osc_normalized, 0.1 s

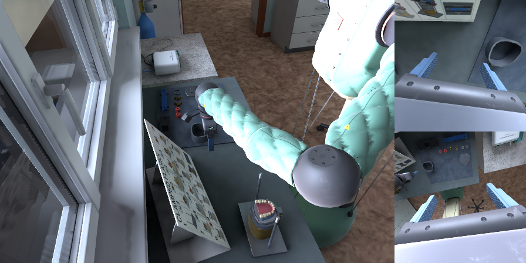R 633 -335 609, 0 0 -100, 0 -100 0, 110. L 654 90 119, 0 1 -100, -5 -100 0, 96. Camera 792 831 882, -9 -72 -69, -99 17 -4

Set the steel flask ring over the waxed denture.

[0.002, -0.001, -0.001, 0.000, 0.000, 0.000, -1.00, 0.006, -0.146, -0.015, 0.000, 0.000, 0.000, -0.74]
